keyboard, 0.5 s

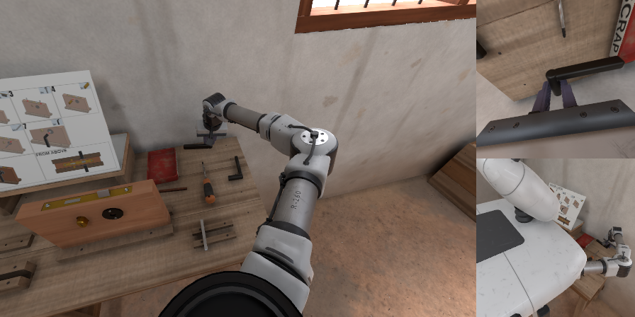R -120 581 647, -21 94 27, -96 -15 -23, 20. Base. Camera 639, 0 73 69, 100 0 0

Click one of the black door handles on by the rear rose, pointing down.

> a59 r32 s74 k29 e31 j18 x20
